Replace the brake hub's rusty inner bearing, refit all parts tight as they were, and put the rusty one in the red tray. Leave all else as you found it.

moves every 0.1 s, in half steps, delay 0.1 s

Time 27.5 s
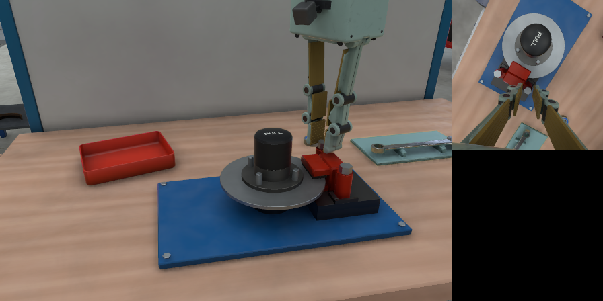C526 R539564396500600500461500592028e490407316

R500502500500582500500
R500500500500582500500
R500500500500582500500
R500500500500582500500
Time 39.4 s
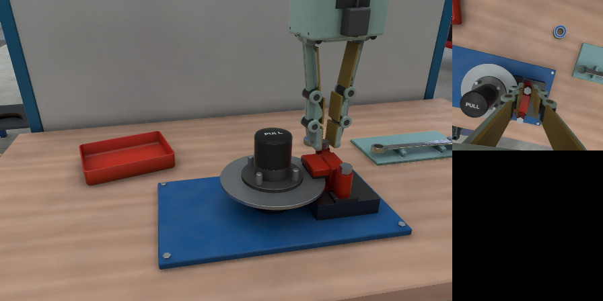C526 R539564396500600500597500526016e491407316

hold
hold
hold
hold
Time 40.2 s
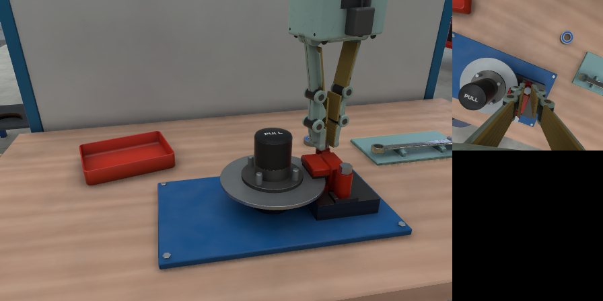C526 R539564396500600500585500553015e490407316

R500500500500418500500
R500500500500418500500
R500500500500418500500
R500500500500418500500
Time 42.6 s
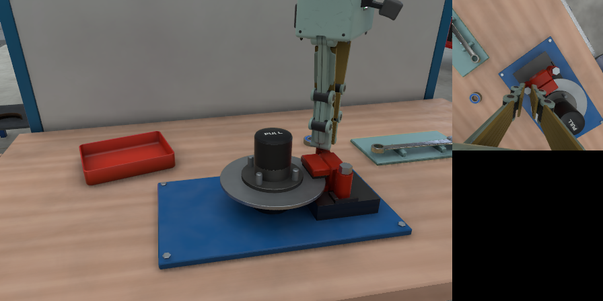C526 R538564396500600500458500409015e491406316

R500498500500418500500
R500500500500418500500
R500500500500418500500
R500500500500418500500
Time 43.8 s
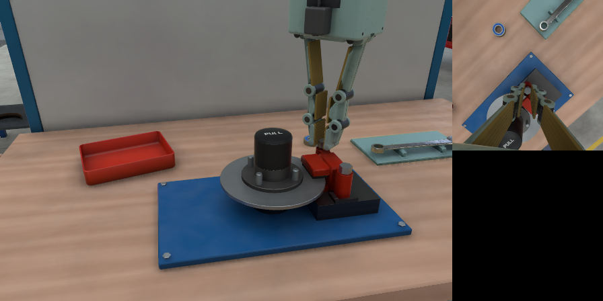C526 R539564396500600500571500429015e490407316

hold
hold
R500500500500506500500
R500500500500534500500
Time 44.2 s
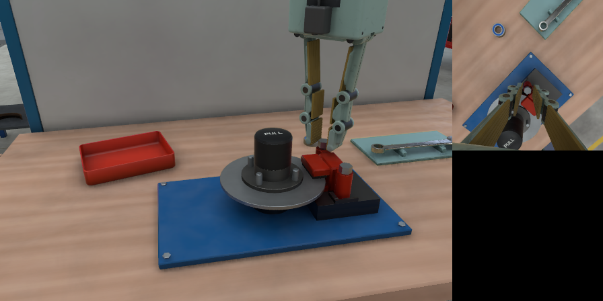C526 R539564396500600500569500428028e490406316

R500500500500564500500
R500500500500580500500
R500500500500582500500
R500500500500582500500
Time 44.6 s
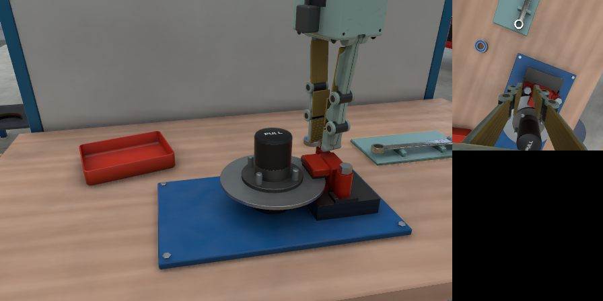C526 R539563396500600500523500403028e491406316

R500500500500582500500
R500500500500582500500
R500500500500582500500
R500500500500582500500
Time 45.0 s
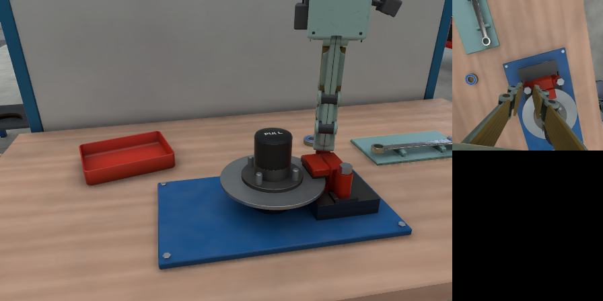C526 R539564396500600500462500408028e491406316

R500500500500582500500
R500500500500582500500
R500500500500582500500
R500500500499582499500
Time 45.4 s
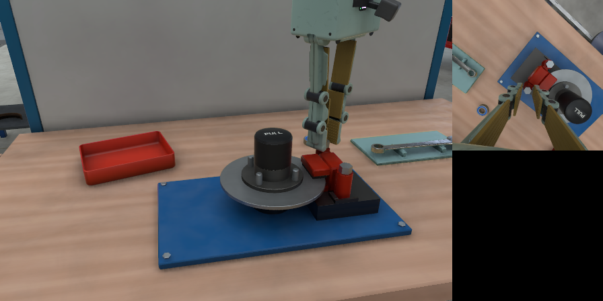C526 R539564396500600500415500447028e491406316

R500500500499582499500
R500502500500582500500
R500500500500582500500
R500500500500582500500
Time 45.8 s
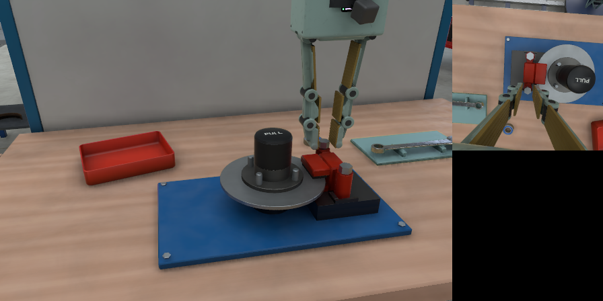C526 R539564396500600500400500506028e490406316

R499500501500582500500
R500500500500582500500
R500500500500582500500
R500500500500582500500
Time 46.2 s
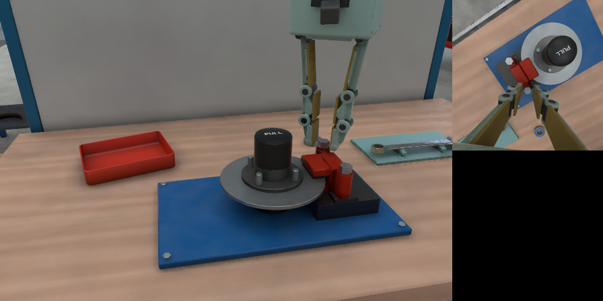C526 R539564396500600500422500563028e490406316

R500500500500582500500
R500500500500582500500
R500500500500582500500
R500500500500582500500
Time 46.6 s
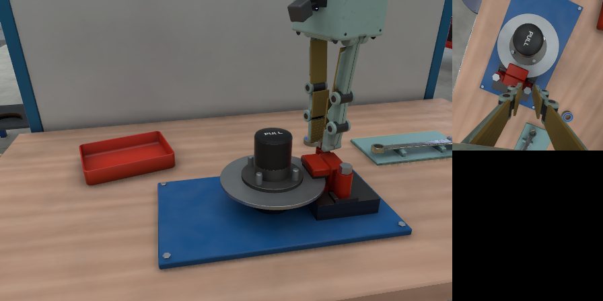C526 R539564396500600500473500596028e490406316

R500500500500582500500
R500500500500582500500
R500500500500582500500
R500500500500582500500
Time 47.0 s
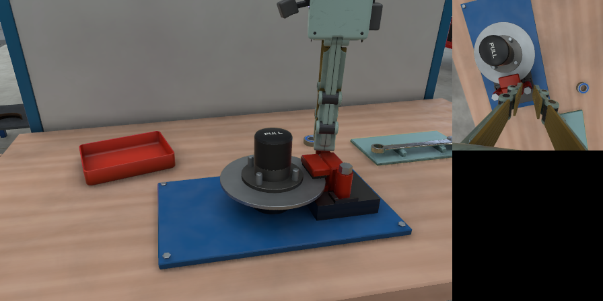C526 R539564396500600500534500594028e490407316

R500500500500582500500
R500500500500582500500
R500500500500582500500
R500500500500582500500
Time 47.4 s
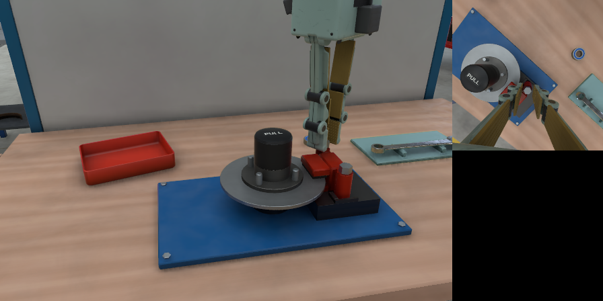C526 R539564396500600500582500557028e491407316

R500500500500572500500
R500500500500540500500
R500500500500512500500
hold
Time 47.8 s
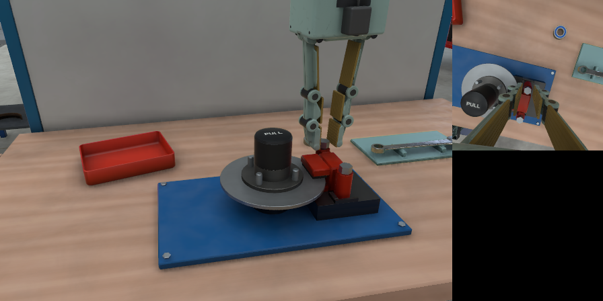C526 R539564396500600500597500526028e491407316

hold
R500500500500500500472
hold
hold
hold
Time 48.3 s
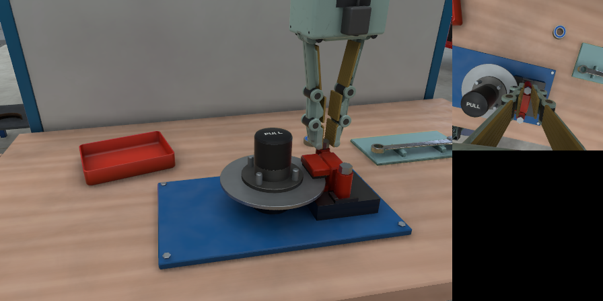C526 R539564396500600500597500526016e491407316

hold
hold
hold
hold
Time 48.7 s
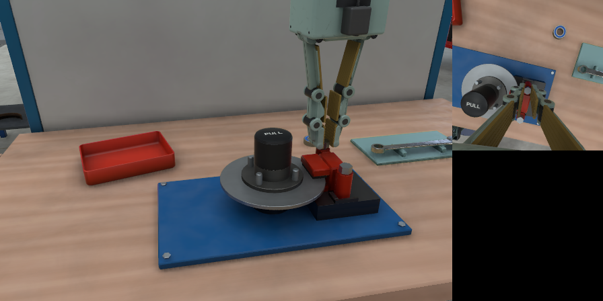C526 R539564396500600500597500526015e491407316

R500500500500488500500
R500500500500458500500
R500500500500432500500
R500500500500420500500
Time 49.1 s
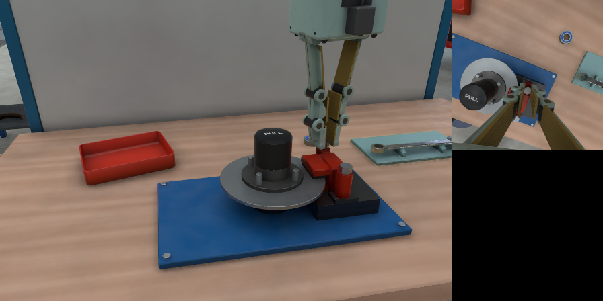C526 R539564396500600500586500552015e491407316

R500498500500418500500
R500498500500418500500
R500498500500418500500
R500500500500418500500
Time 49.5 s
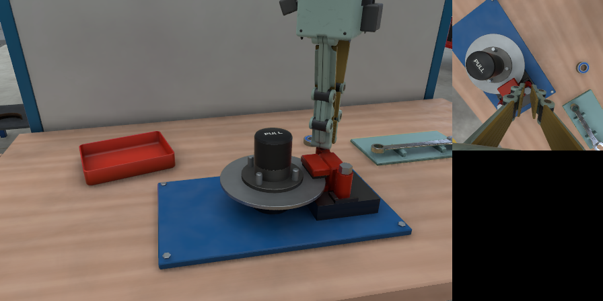C526 R539563396500600500540500592015e490406316

R500500500500418500500
R500500500500418500500
R500498500500418500500
R500498500500418500500
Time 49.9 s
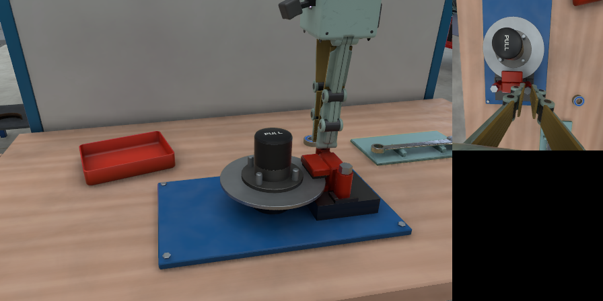C526 R539563396500600500479500598015e490406316

R500498500500418500500
R500500500500418500500
R500500500500420500500
R500500500500418500500
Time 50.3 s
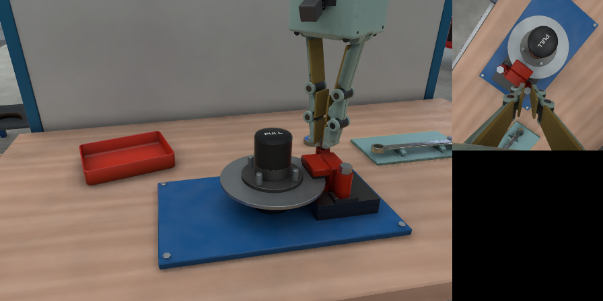C526 R539563396500600500426500568015e490406316

R500498500500418500500
R500498500500418500500
R500498500500418500500
R500500500500418500500
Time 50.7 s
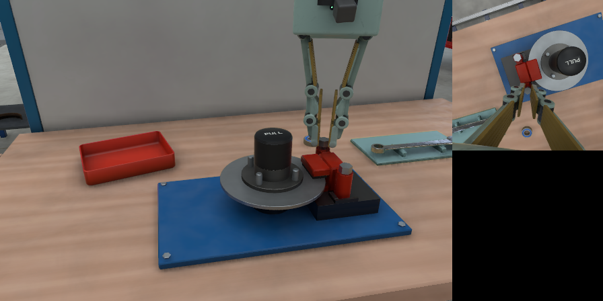C526 R539563396500600500401500512015e490406316

R500498500500418500500
R500498500500418500500
R500498500499418501500
R500500500499418501500
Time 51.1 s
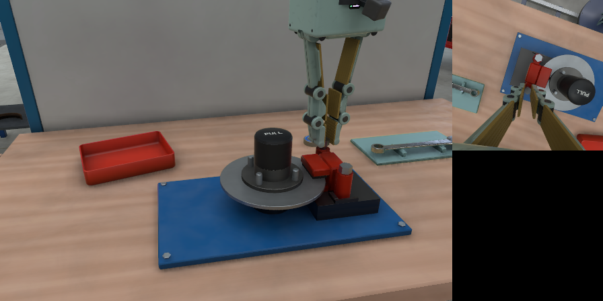C526 R539563396500600500412500452015e490406316

R500500500500418500500
R500500500500418500500
R500498500500418500500
R500500500501418501500
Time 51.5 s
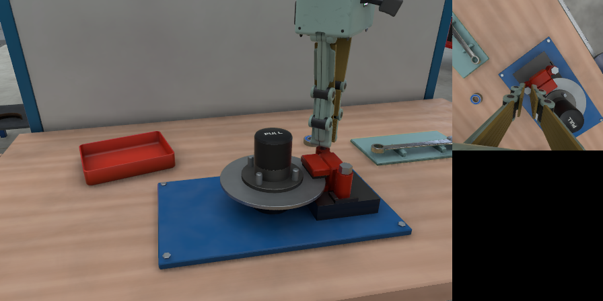C526 R539563396500600499456499410015e490406316

R500498500501418501500
R500498500500418500500
R500500500500428500500
R500500500500460500500
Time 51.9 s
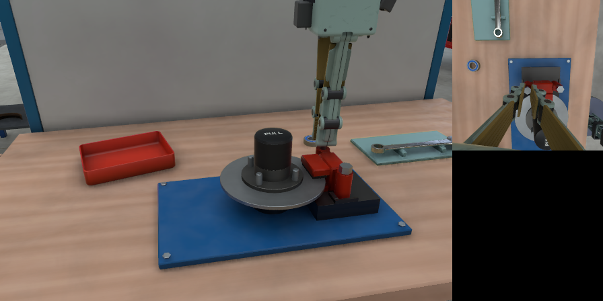C526 R538562396500600499514499401015e490406316

R500500500500488500500
hold
hold
R500498500
R500496500
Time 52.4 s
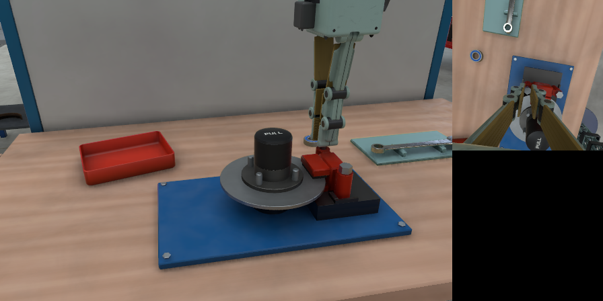C526 R538562396500600499519499402015e490406316

R500494500
R501494501
R507496502
R513500502
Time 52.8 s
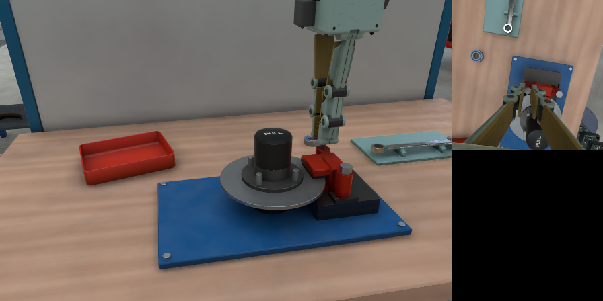C526 R539561396500600499519499402015e490406316

R514502500
R511502500
R508504500
R503506500
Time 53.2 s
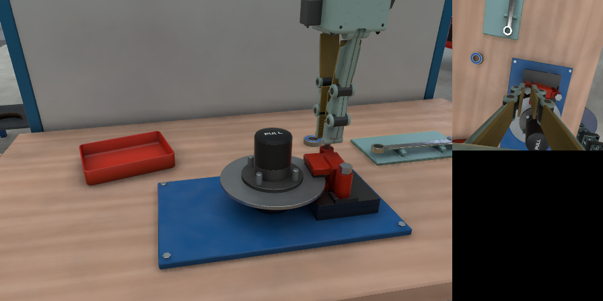C526 R541562396499600499519499402015e492407316

R500506500
hold
hold
R500500500500500500517
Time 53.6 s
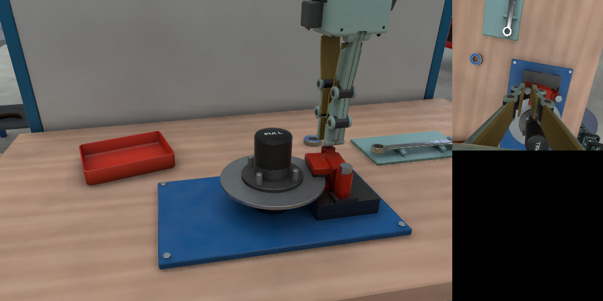C526 R541562396500600499519499402015e492407316

hold
hold
hold
hold
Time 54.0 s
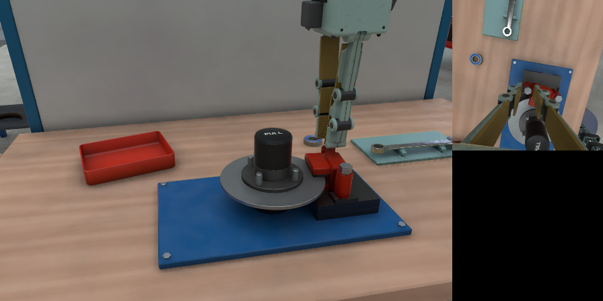C526 R541562396500600499519499402032e492407316

hold
R500492500
R500476500
R500470500500518500500
R501478499500548500500
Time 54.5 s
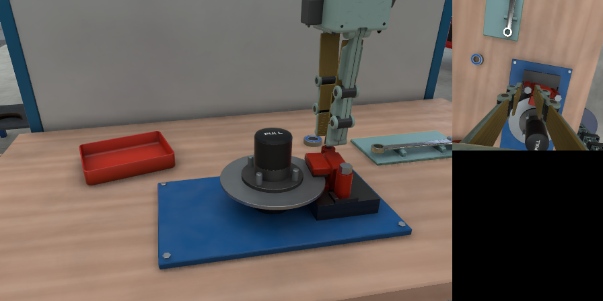C526 R541559396500600500518500402032e491405315

R503490497500570500503
R500492494500578500503
R500492492500580500503
R500494489500578500500
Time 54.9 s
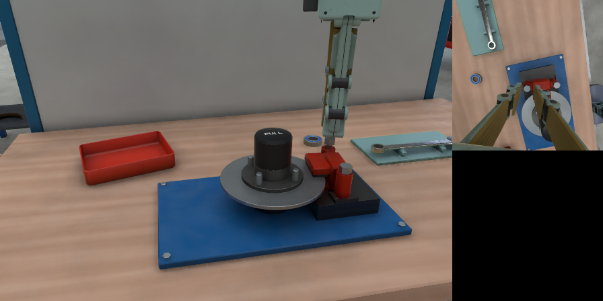C526 R541557395500600500467500406035e491404313

R500496486500578500500
R499498484500578500500
R499498484500578500500
R501496483499578501500
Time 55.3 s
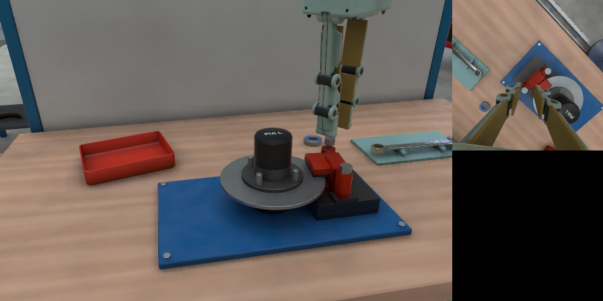C526 R541556392500600500420500440035e490401311

R499496482499578501500
R501498480500578500500
R501500480500576500500
R502500479500576500500
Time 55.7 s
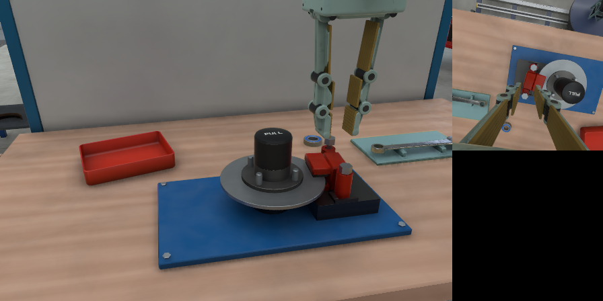C526 R542555388500600501400500495035e490399308

R501502477499578501500
R501498477499578501500
R499500479499578501500
R499500479500578500500
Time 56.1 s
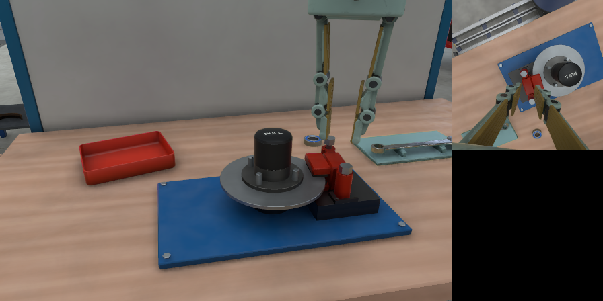C526 R542555383500600501414500551035e491397306

R502500482499578499500
R501500483497578500500
R499504484499578501500
R499504484500578500500
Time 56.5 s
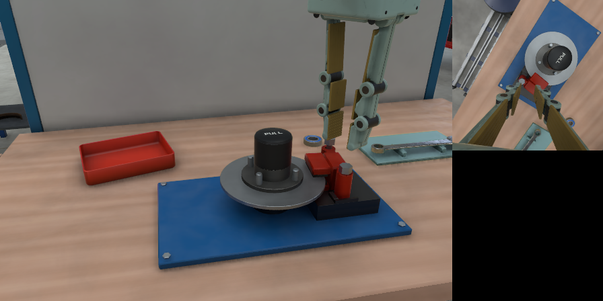C526 R542556380500600500457500590035e491395304

R500502486500578500500
R500504489500578500500
R500504489500576500500
R499504490500576500500
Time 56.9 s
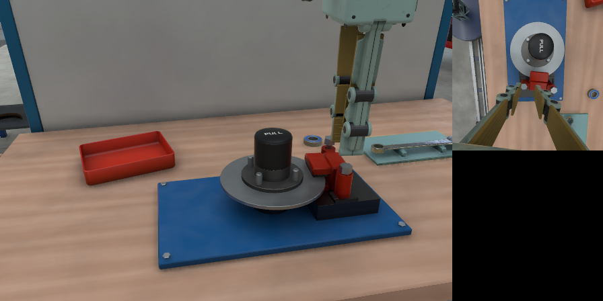C526 R542556376500600500514499599035e491394303

R500504492499578501500
R500506494499578501500
R500506497500578500500
R500506497500578500500
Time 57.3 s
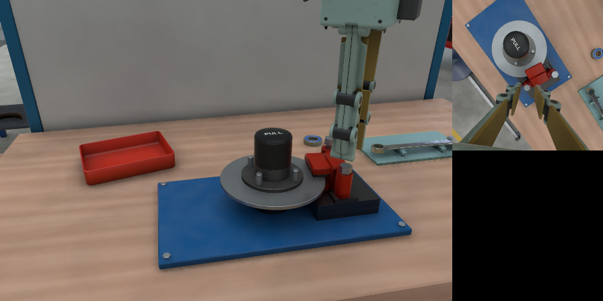C526 R542557375500600500566500575035e491395302

R500504497500578500500
R501504499500578500500
R500502500500560500500
R500500500500530500500
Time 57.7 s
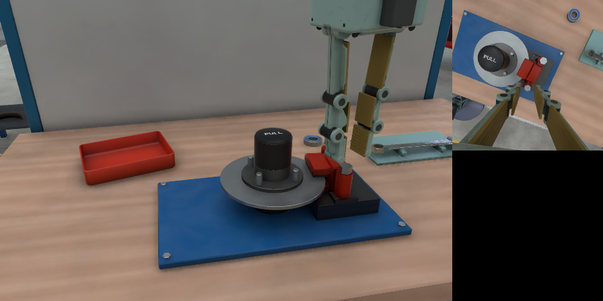C526 R542558375500600500596500527035e491395303

hold
hold
hold
R500512500500498500500
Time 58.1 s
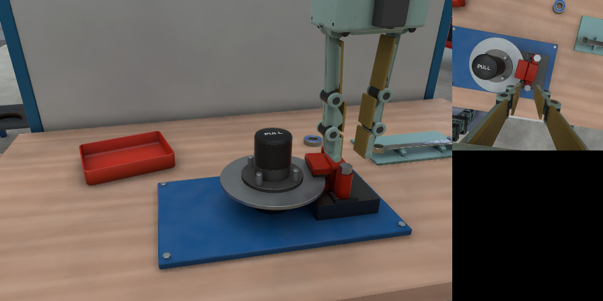C526 R542558375500600500598500519035e491395303

R500524500
R500528500
R500522500
R500514500
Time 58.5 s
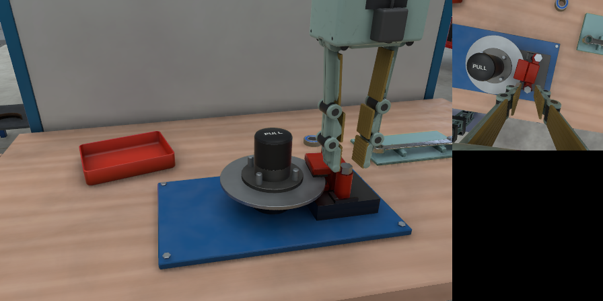C526 R542563375500600500598500520035e493397305

R500512500
hold
hold
hold
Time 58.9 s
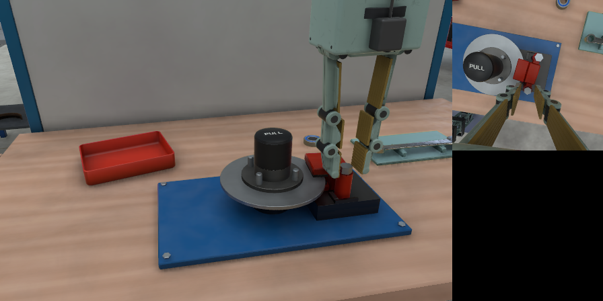C526 R542565375500600500598500520035e493398305

R500500500500500500465
hold
hold
hold
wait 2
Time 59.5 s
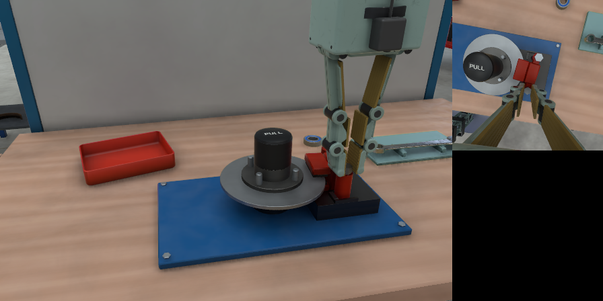C526 R542565375500600500598500520016e493398305

hold
hold
R500500500500494500500
R500500500500466500500
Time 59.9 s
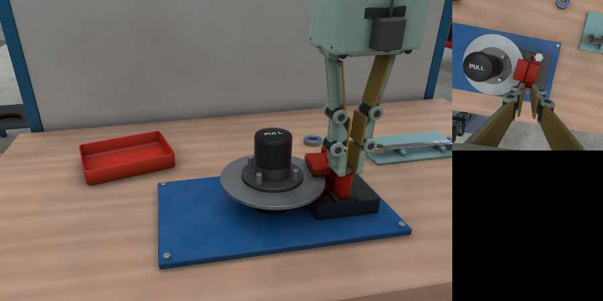C526 R542565375500600500598500521015e493398305

R500500500500434500500
R500500500500420500500
R500500500500418500500
R500500500500418500500
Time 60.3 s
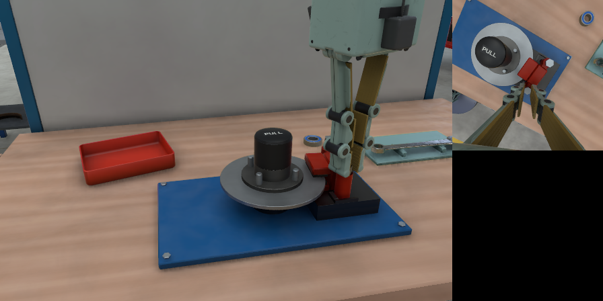C526 R542565375500600500577500563015e493398305

R500500500500418500500
R500500500500418500500
R500500500500418500500
R500500500500418500500
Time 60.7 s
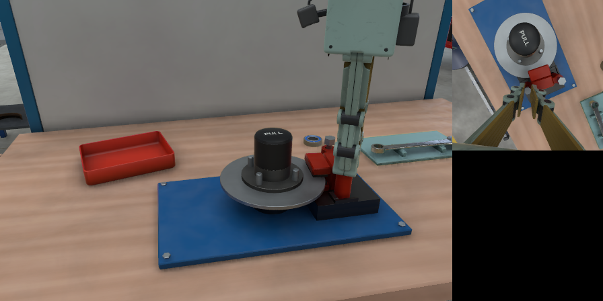C526 R542565375500600500526500597015e493398305

R500500500500418500500
R500500500500418500500
R500500500500418500500
R500500500500418500500
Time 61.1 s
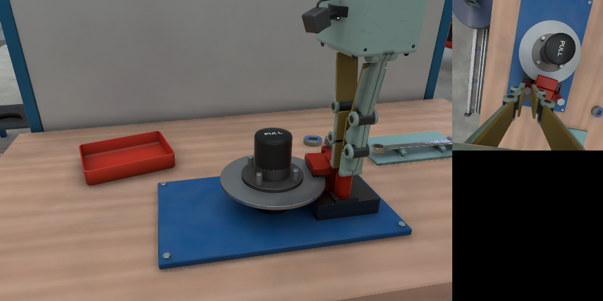C526 R542565375500600500465500594015e493398305

R500500500500418500500
R500500500500418500500
R500500500500418500500
R500500500500418500500
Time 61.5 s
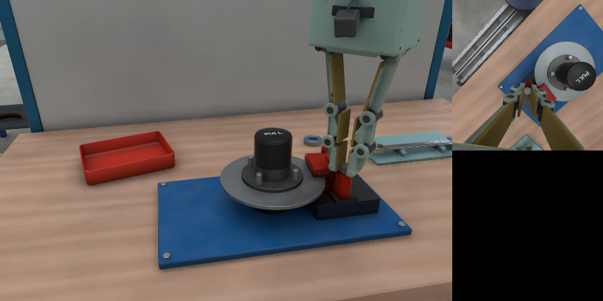C526 R542565375500600500417500556015e493398305

R500500500500418500500
R500500500500418500500
R500500500500418500500
R500500500500418500500
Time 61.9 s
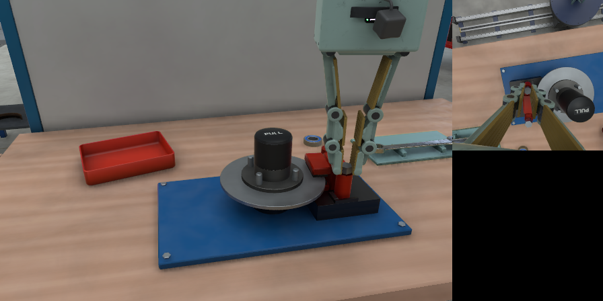C526 R542565375500600500400500498015e493398305

R500500500500418500500
R500500500500418500500
R500500500500418500500
R500500500500420500500
